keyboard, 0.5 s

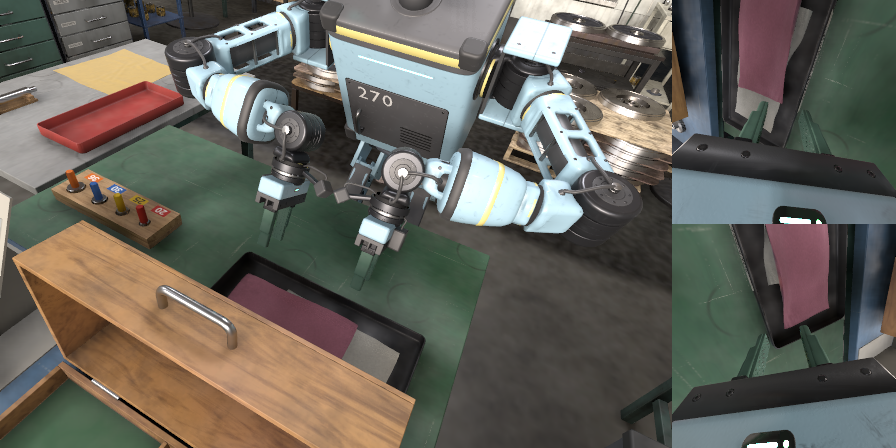R -68 536 528, -20 90 -39, -41 -44 -80, 44. L 105 537 441, -21 90 -39, 40 44 80, 44. Base. Camera 634, 7 68 73, 99 -11 0

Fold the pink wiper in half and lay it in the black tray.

R> d31 r49 w61 i7 l3 z4 L> d32 r49 w62 i7 l4 z4
